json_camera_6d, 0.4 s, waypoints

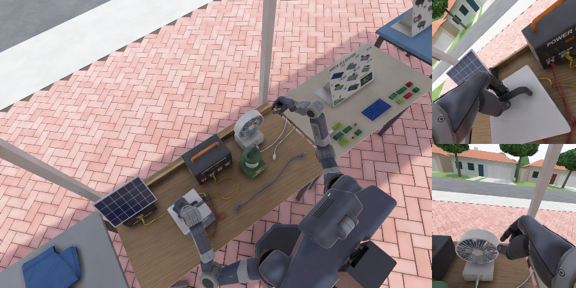R 314 -184 1278, -49 38 79, -29 -92 27, 0, tips 15 35 125, 16 58 125, 6 43 74, -10 40 66, -22 39 60. L -149 335 1226, 9 50 86, 69 59 -42, 3, tips 14 -35 124, 25 -53 126, 6 -51 124, -10 -42 56, -22 -42 50. Base. Camera 1426, -13 -48 -87
{"right": {"position": [0.314, -0.184, 1.278], "rotation": [-0.825, 0.098, -0.556, -0.289, -0.919, 0.267], "gripper": 0.000, "thumb": [0.015, 0.035, 0.125], "index": [0.016, 0.058, 0.125], "middle": [0.006, 0.043, 0.074], "ring": [-0.010, 0.040, 0.066], "little": [-0.022, 0.039, 0.060]}, "left": {"position": [-0.149, 0.335, 1.226], "rotation": [0.716, -0.636, 0.288, 0.692, 0.590, -0.416], "gripper": 0.003, "thumb": [0.014, -0.035, 0.124], "index": [0.025, -0.053, 0.126], "middle": [0.006, -0.051, 0.124], "ring": [-0.010, -0.042, 0.056], "little": [-0.022, -0.042, 0.050]}, "base": [0.000, 0.000, 0.000]}

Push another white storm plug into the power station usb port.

{"right": {"position": [0.315, -0.184, 1.278], "rotation": [-0.826, 0.098, -0.556, -0.289, -0.919, 0.267], "gripper": 0.001, "thumb": [0.015, 0.035, 0.125], "index": [0.016, 0.058, 0.125], "middle": [0.006, 0.043, 0.074], "ring": [-0.010, 0.040, 0.066], "little": [-0.021, 0.039, 0.060]}, "left": {"position": [-0.149, 0.337, 1.229], "rotation": [0.716, -0.640, 0.280, 0.690, 0.586, -0.425], "gripper": 0.041, "thumb": [0.015, -0.014, 0.123], "index": [0.024, -0.073, 0.125], "middle": [0.006, -0.072, 0.125], "ring": [-0.010, -0.040, 0.062], "little": [-0.022, -0.041, 0.055]}, "base": [0.000, 0.000, -0.001]}
